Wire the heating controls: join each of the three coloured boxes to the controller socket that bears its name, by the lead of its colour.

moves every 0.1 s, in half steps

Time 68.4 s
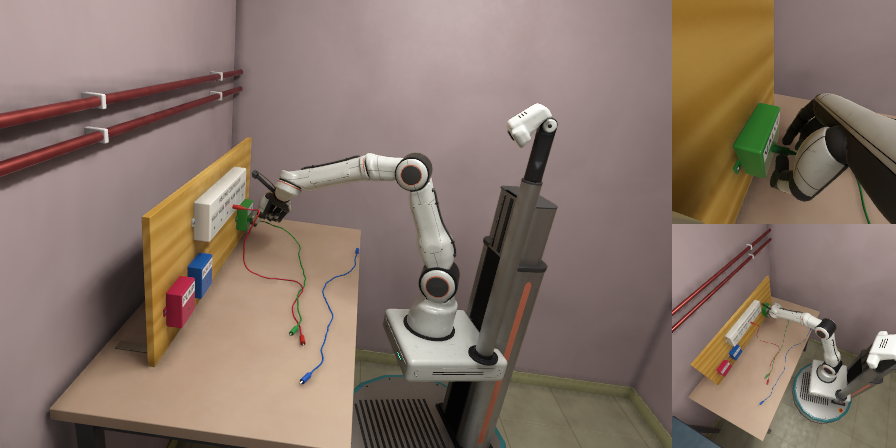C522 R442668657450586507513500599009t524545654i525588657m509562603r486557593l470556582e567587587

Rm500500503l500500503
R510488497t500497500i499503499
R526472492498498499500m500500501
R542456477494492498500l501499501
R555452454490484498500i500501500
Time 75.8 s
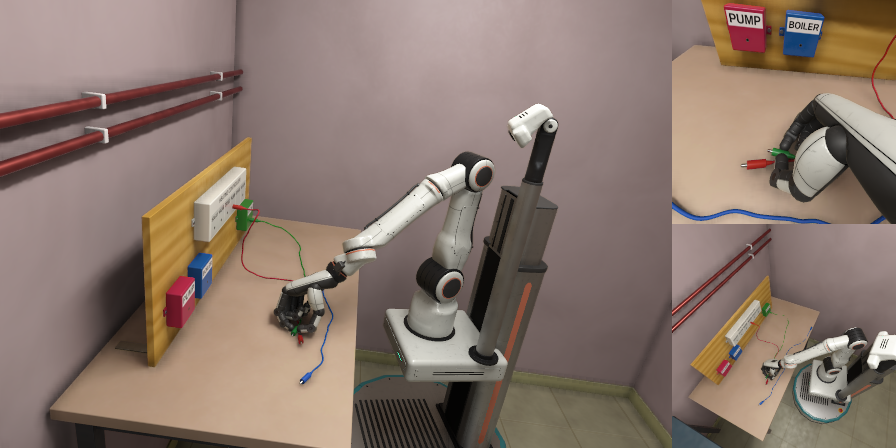C522 R490692521489589456407506536001t525546654i527574656m509562602r486557592l470556582e608580578

Rm500500495r500500496l501501496
Rm500500496r500500496l501501496
Rm500500496r500500496
Rm500500496r500501496l500501497
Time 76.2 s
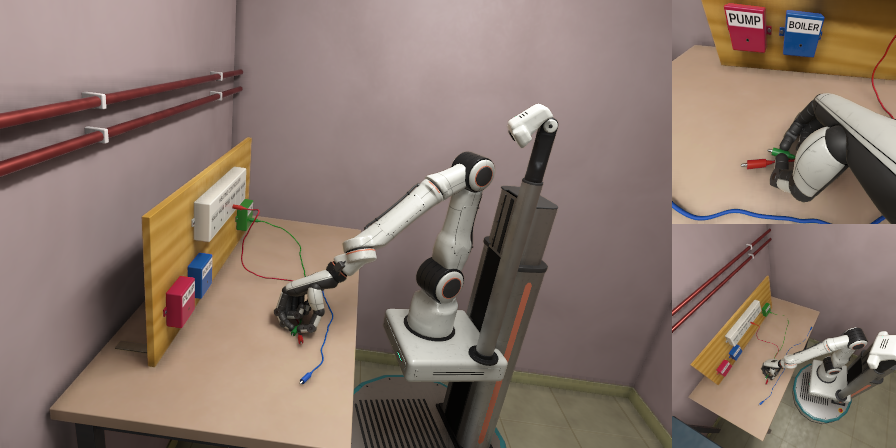C522 R490692521489589456407506536001t525546654i527574656m509562597r486557587l470557578e608580578

R499504504m500500496r500501496l500501497
Rm500500496r499501496l500501497
Rm500500496r499501497l500501497
hold
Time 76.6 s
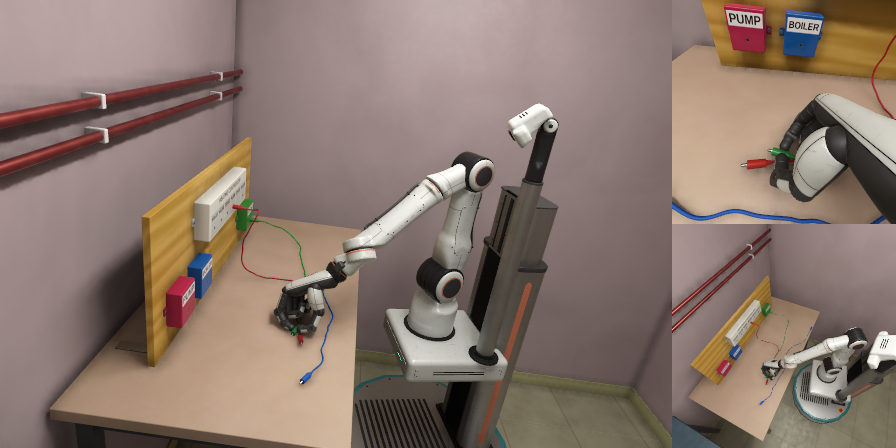C522 R490692521489589456407506536001t525546654i527574656m510562591r486558582l470558574e608580578

Rt500512496m500502498r500502498l500501499
hold
hold
Rr499502499
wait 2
R494490504499498502500
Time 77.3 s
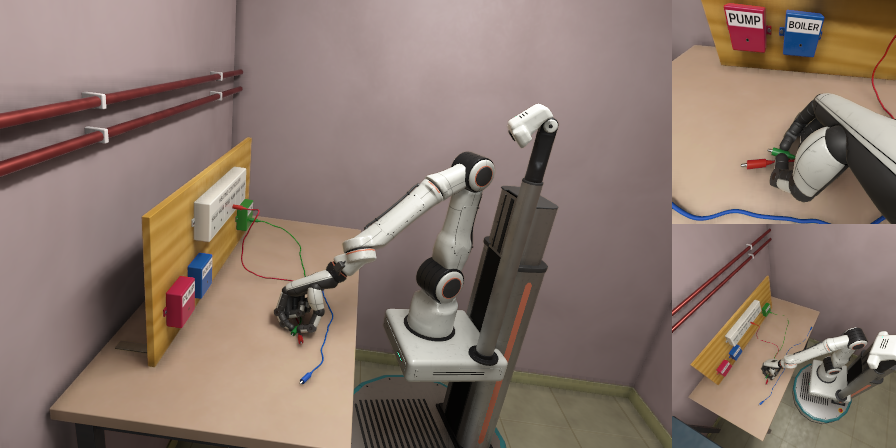C522 R490692521489589456407506536001t525546654i527574656m510564589r485561580l469559572e608580578

R489480507498498506500
R480484510494496511500
R474496514491492512500t501509497i502492496
R481508512495494509500t500508497i501493496
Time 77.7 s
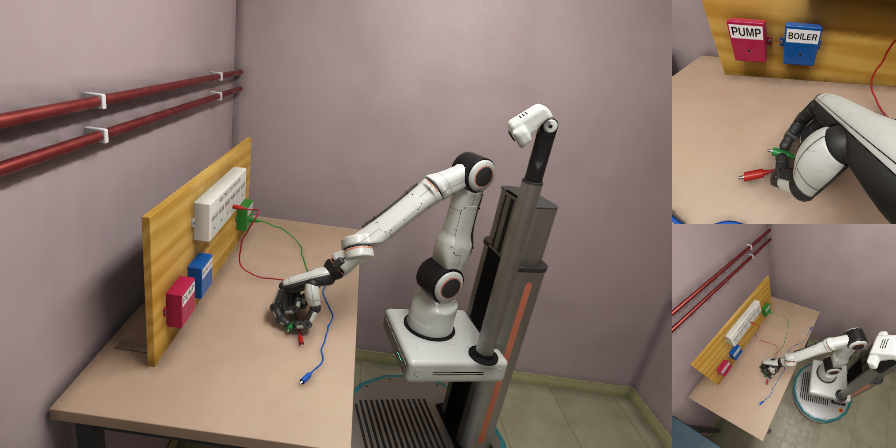C522 R486690522486587452405502532001t525547655i527574657m510564589r485561580l469559572e607580578

R493512508t500509497i501492496
R501508504499500502500t501510496i502491495
Ri502490495
Rt501511496
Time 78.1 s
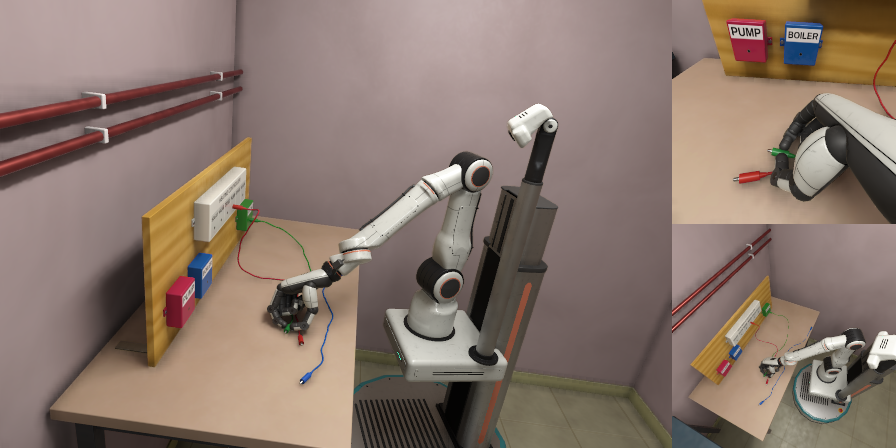C522 R485692523485586451405500530001t525547655i527574657m510564589r485561580l469559572e606579577

Rt501512495i502489494
hold
Rt500511495i501491494m500499501r500500501
Rt500506497i499499496m499498507r501497504l500500503
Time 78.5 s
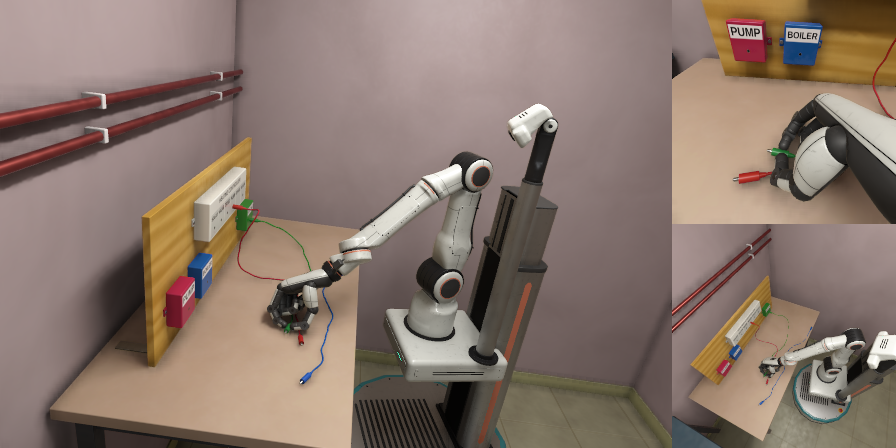C522 R485692523485586451405500531001t525547655i528574657m510564589r485561580l469559573e606579577

Rt500500499i499510499m499499508r500499507l502496507
Rt500497500i498513500m500499507r500498508l502495508
R500498500i498513501l501498508
Ri499506500m500500503r500500503l500500505
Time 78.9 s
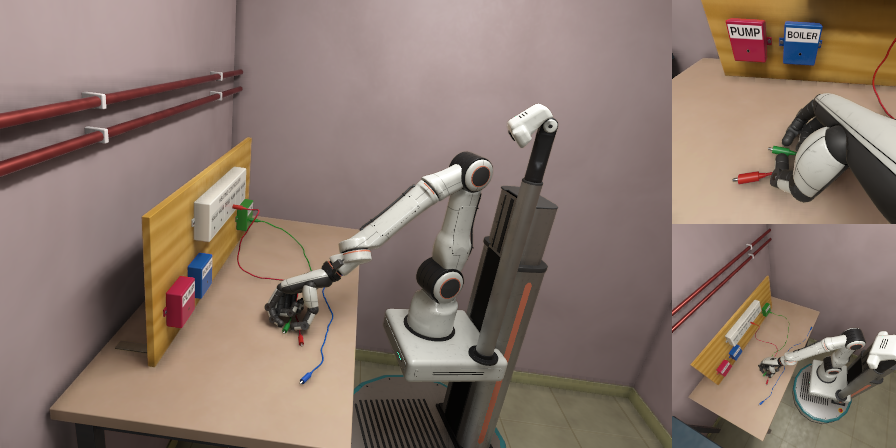C522 R485692523485586451405500531006t525546654i526586657m509562598r486558588l470555581e606579577

Ri500501500m500500503r500500503l500500502
Ri500499500m500500507r500500503l500500501
Rm500499505r500500503
R500500500m500500503r500499502
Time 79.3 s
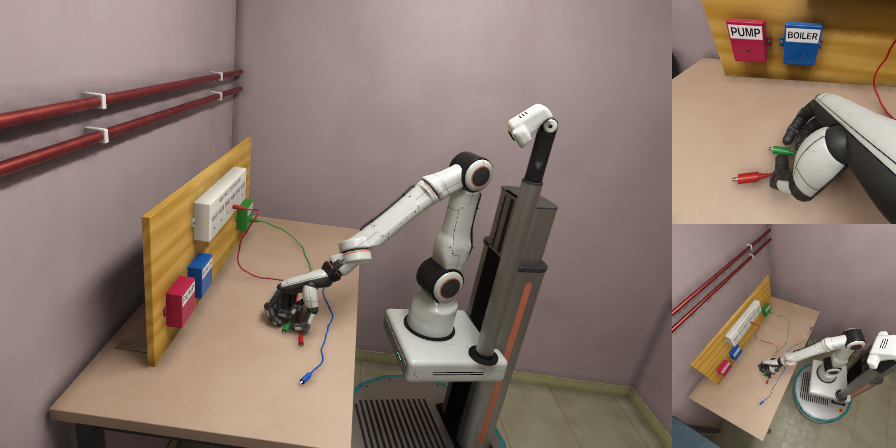C522 R485692523485586451405500531010t524545655i525589657m509562605r486558593l469555584e606579577

R500502500
R502506501
hold
hold
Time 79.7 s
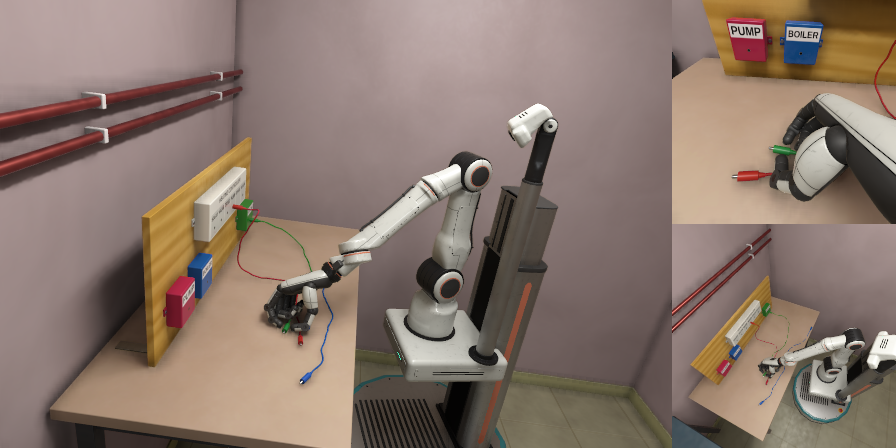C522 R485692523485586451405500530009t524545655i525589656m509562605r486557594l470555584e605579577

hold
Rt500505500i500495500
hold
Ri500495500
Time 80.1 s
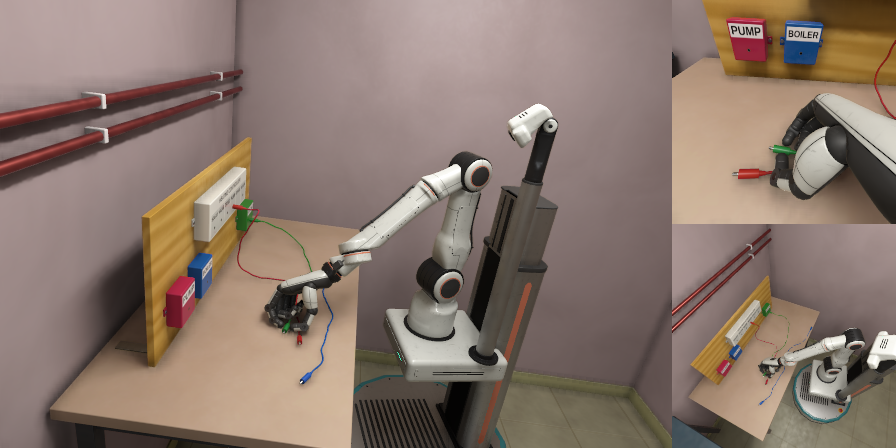C522 R485693523485586451405500530004t525548655i525585656m509562605r486557594l470555584e605579577

Rt499502500i500495500
Rt499502500
Rt499503500i500495500
Rt499500499i500499499
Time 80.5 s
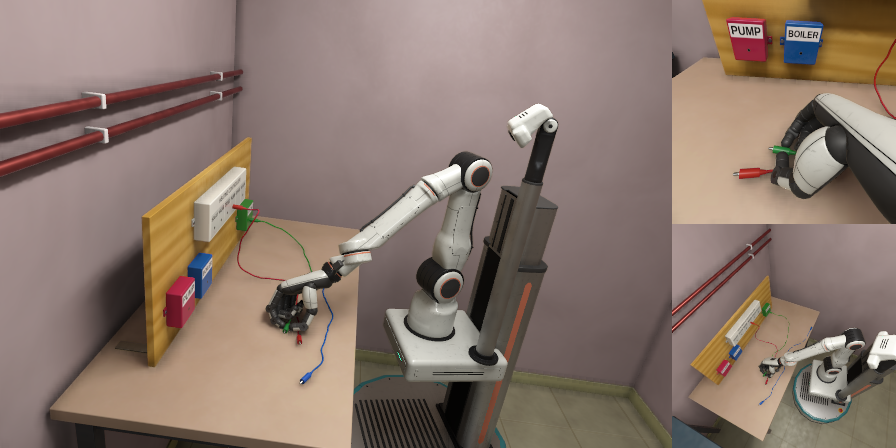C522 R485692523485586451405500530000t525550655i526581657m509562605r486557594l470555584e605579577

Rt500504498i501495498m500500497r500501498l501500498
Rt501508496i502491496m500499495r500500496l501501496
Rt501510496i502491496r500500496
Ri501492496m500500495r500500496l501501496
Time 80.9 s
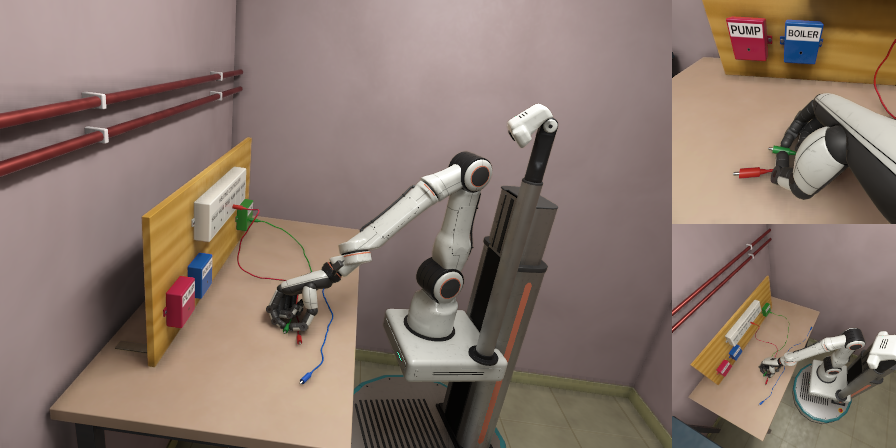C522 R485693523485586451405500530000t525550654i527579656m509561601r486557590l470556581e605579577

R499500502i501492496m500500495r500500496l501501497
Rm500500496r500501496l501501497
Rm500500496r500501496l500501497
Rm500500496r500501496l500501497
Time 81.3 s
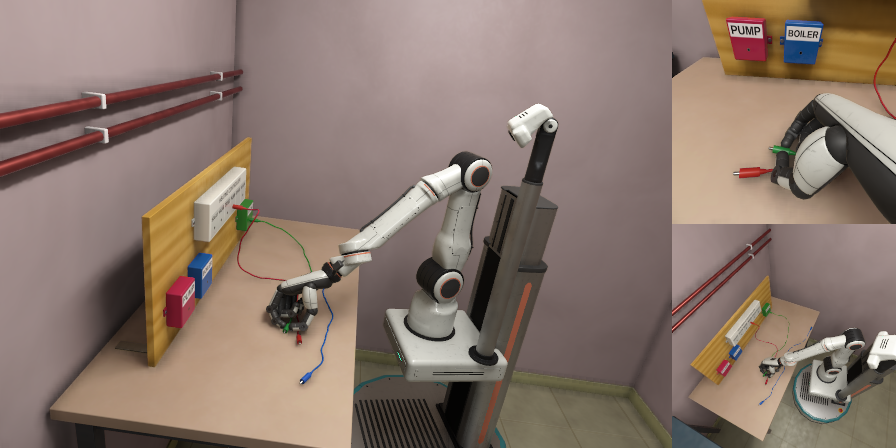C522 R485693523485586451405500531000t525551654i526579656m509561595r486558585l470558577e605579577

R499488504499502502500t500510496m500500496r499501496l500501497
R497466503499506502500m500501497r499501497l500501497
R495450502499512502500t500508497i501493497m500502498r499501497
R495448502499518504500t500507497m500502498r500502498l500501498
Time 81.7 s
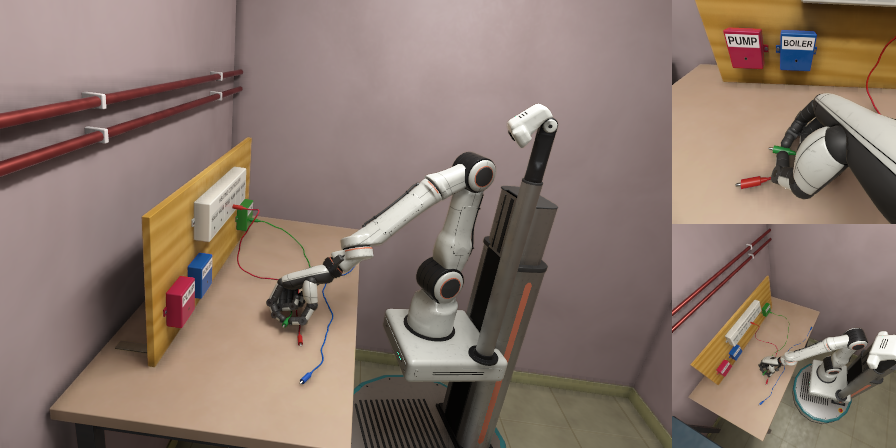C522 R484687523481586452406499535000t525551654i526579656m509562591r486559581l469559573e609580578

R492452505501520504500t501508497m500502498
R487450506500526506500t501509496i502491496r500502499
R485452505499532508500t501510496
R485454505501534509500
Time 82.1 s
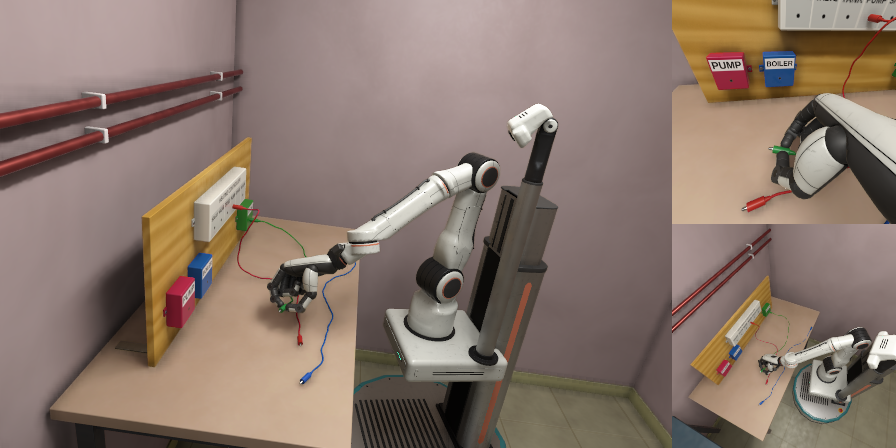C522 R481676525468584456415495553000t525551654i526579657m509564589r486561579l469560572e613580581

R485458505501534509500
R483462505501536509500
R483466505504536508500
R482466504505536508500
